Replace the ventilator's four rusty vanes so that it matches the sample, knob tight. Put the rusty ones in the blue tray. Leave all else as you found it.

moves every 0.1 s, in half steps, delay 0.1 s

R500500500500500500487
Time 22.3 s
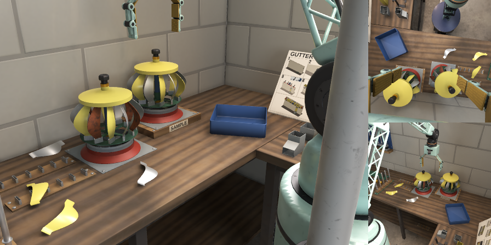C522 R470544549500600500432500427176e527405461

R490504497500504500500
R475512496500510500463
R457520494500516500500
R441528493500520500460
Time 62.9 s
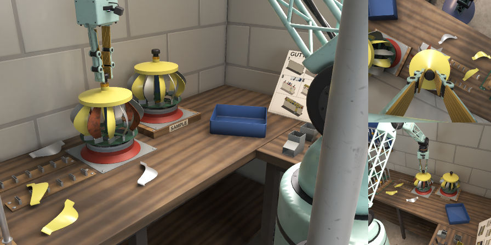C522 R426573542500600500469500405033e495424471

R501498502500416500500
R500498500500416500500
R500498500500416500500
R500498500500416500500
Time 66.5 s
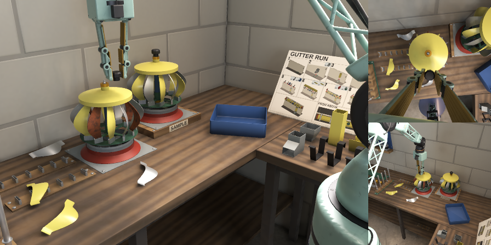C522 R441569528500600500583500555033e510423458

B487500500
hold
hold
hold
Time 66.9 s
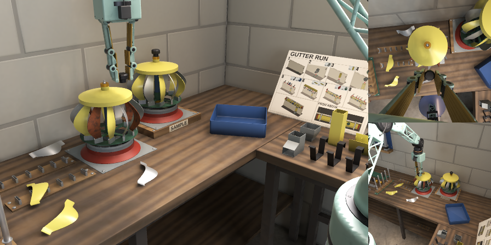C522 R445569524500600500583500555033e516423452

hold
hold
R496514488500510500500
R492528474500520500500
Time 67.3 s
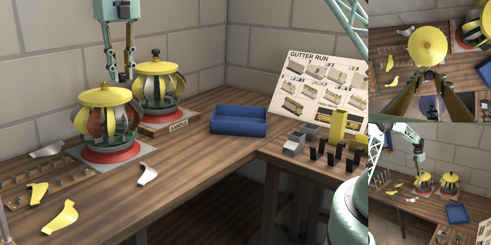C522 R444569524500600500584500555033e515423453

R486546459500528500500
R482554449500534500500
R481560445500538500500
R482558447500540500500
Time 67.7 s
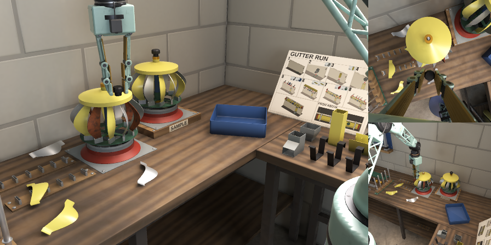C522 R441579516500600500594500535033e512424451

R482558447500540500500
R482560447498540501500
R482568447498540501500
R484574445500538503500
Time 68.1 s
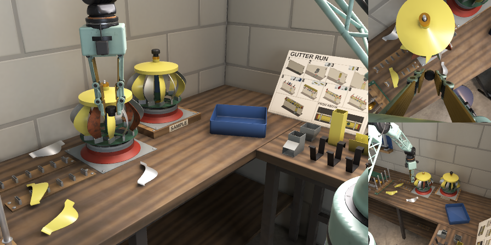C522 R437592504501600500600499506033e505427448

R482582447501538502500
R481586445500540500500
R482590447498540501500
R482590447500538503500
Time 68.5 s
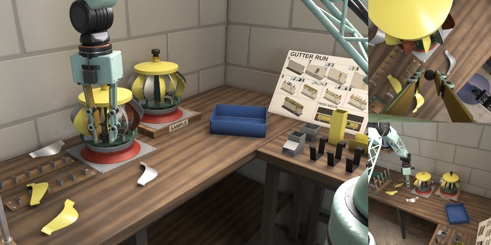C522 R434609493501600500597499477033e496434447

R482590447500538503500
R482590449501536502500
R486580459500530500500
R490568468498524501500
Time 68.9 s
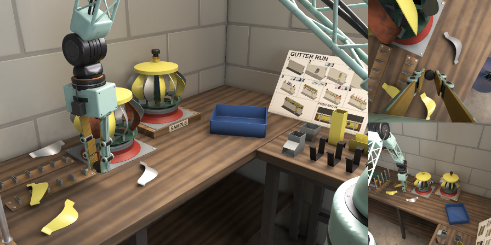C522 R430628482501600500588499452033e485443447

R495552482500514503500
R499536491
R500518497
R500506500500500500514
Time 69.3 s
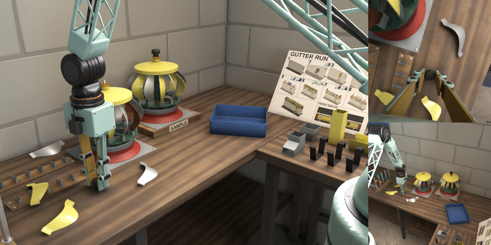C522 R429638479500600500583500445033e478451447

hold
hold
hold
hold
